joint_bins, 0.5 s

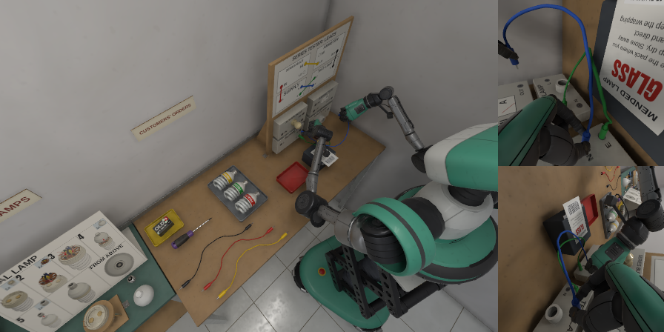R joints 38 18 -9 91 53 -88 -103, 597 -172 168, 66 0 -75, -23 95 -20, 2, tips 16 34 124, 17 56 126, 6 45 63, -10 43 56, -22 42 51. L joints 49 11 -50 77 21 -55 -49, 643 4 93, 68 33 -65, -24 95 23, 1, tips 12 -35 124, 16 -57 126, 6 -45 63, -10 -43 57, -22 -42 51. Torso joints 291. Base. Camera 8 592 1053, 51 -21 -84, -44 -90 -4

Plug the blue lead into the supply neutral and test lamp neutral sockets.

128 128 128 127 128 128 128 0 128 128 128 128 128 128 128 128 128 128 128 128 128 128 128 130 127 128 124 130 130 126 0 128 127 128 128 128 128 128 128 128 128 127 127 128 128 128 128 128 128 128
